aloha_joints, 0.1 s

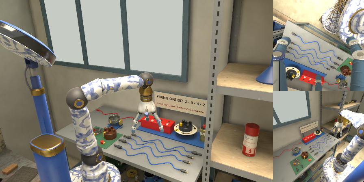R joints 1 -14 -35 103 -8 89 -125, 271 -209 300, 0 0 -100, 0 100 0, 142, tips 0 -82 147, 71 41 147, -71 41 147. Torso joints 479. Base. Camera -582 -724 879, 78 52 -36, 54 -84 -5
[0.009, -0.245, -0.613, 1.796, -0.140, 1.547, -2.175, 1.00, 0.000, -0.082, 0.147, 0.071, 0.041, 0.147, -0.071, 0.041, 0.147, 0.479, 0.000, 0.000, 0.000]

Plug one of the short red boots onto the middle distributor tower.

[0.001, -0.244, -0.595, 1.801, -0.138, 1.539, -2.158, 1.00, 0.000, -0.080, 0.147, 0.069, 0.040, 0.147, -0.069, 0.040, 0.147, 0.479, 0.000, 0.000, 0.000]
